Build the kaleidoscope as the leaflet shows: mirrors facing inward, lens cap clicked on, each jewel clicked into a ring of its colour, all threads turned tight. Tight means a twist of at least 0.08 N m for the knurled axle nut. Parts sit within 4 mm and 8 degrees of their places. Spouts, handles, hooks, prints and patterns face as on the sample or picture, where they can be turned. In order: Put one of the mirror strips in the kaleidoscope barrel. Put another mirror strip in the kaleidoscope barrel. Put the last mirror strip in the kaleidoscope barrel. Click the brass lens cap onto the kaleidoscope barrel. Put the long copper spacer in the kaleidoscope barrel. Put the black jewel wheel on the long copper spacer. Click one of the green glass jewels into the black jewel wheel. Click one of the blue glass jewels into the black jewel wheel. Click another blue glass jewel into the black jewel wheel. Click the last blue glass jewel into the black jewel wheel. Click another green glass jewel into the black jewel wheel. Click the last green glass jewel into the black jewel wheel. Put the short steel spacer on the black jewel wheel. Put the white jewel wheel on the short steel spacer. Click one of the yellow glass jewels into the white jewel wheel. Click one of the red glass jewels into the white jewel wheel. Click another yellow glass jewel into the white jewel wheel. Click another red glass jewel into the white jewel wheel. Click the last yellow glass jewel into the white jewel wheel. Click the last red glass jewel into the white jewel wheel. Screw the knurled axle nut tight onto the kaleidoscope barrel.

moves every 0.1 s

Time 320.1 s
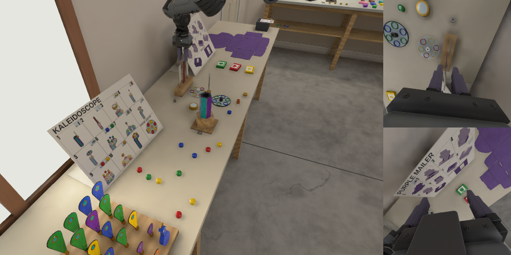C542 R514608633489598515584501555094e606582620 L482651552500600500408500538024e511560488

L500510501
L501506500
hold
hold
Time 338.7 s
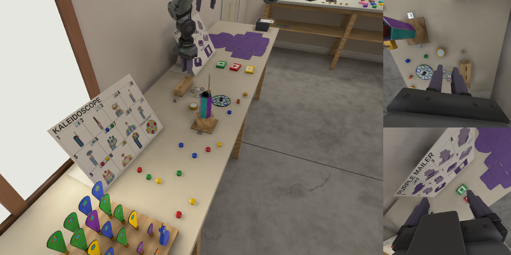C542 R514608633489598515584501555094e606583620 L487645511500600500423500563024e499529454

L491503549500492500500
L496502550500492500500
L501502549500493500500
L503503549500493501500
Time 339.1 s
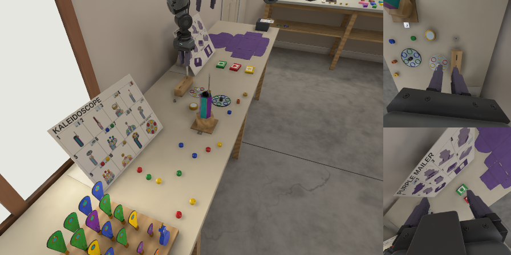C542 R515608633489598515584501555094e606582620 L485647533501600500416500554024e496534473

L504503549500492501500
L504502549500493500500
L503502547500493500500e503506545
L503502542500493500500
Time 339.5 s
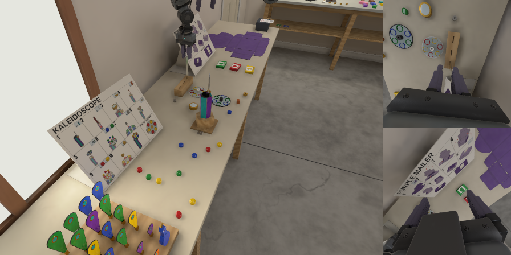C542 R515608633489598515584501555094e606583620 L487648552500600500411500545024e497539493

L502501532500495500500
L502501521500497500500
L501501510
hold
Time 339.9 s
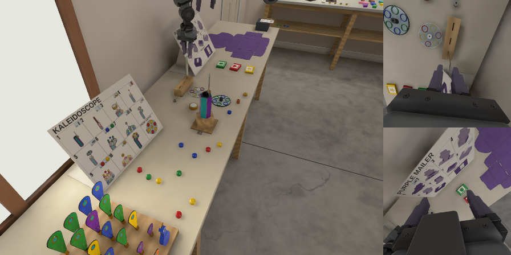C542 R515608633489598515584501555094e606583620 L488648565500600500408500539024e499541503

hold
hold
hold
L498506500
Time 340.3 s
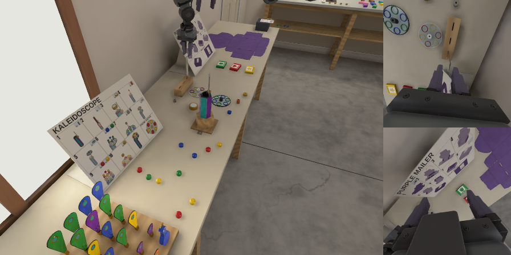C542 R515608633489598515584501555094e606583620 L488649565500600500408500539024e499541503

L497511499
L498512499
L499510500
L500506500
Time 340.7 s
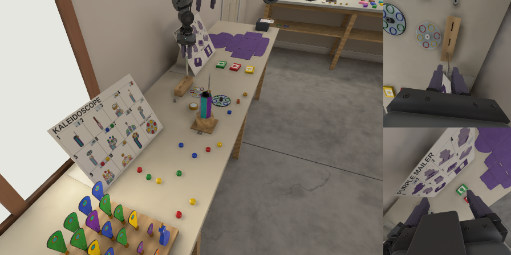C542 R515608633489598515584501555094e606583620 L487653564500600500408500539024e501543504

hold
hold
L500500500500500500476
hold
hold
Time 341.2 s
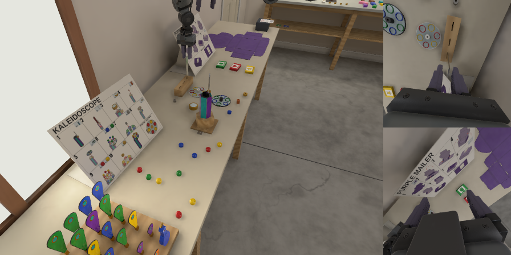C542 R515608633489598515584501555094e606583620 L487654564500600500408500539024e501543505

hold
hold
hold
L500498500
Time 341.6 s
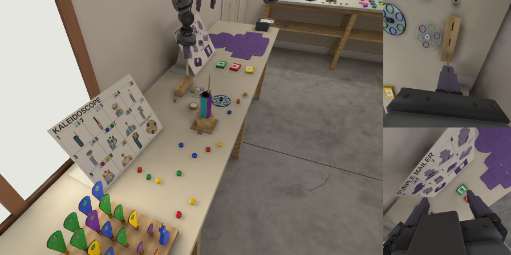C542 R515608633489598515584501555094e606583620 L487654564500600500408500539002e501543505

L500491500
L499481500
L499467500500499500500
L499455500500496500500
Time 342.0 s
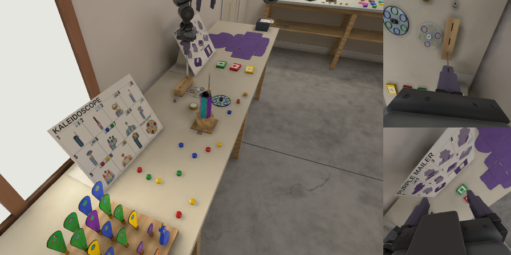C542 R515608633489598515584501555094e606583620 L487645564500600500408500538002e498539501

L500450500500491500500
L500452499500486500500e489477489
L502458492500483499500e488473487
L503465483499482499500e489472481
